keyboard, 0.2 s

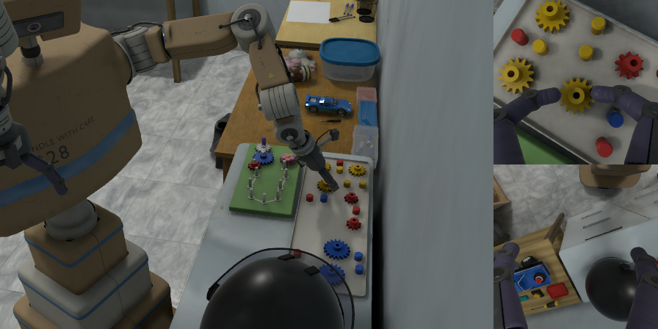R -326 499 546, 0 100 0, 56 0 83, 126, tips 0 -74 146, 0 74 147. L 209 831 1037, 50 85 19, 35 1 -94, 31, tips 0 24 130, 0 -23 130. Base. Camera 856, 0 60 80, 100 0 0

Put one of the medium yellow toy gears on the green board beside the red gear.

L> a2 f8 e1 x10 thumb 0 -5 0 index 0 5 0
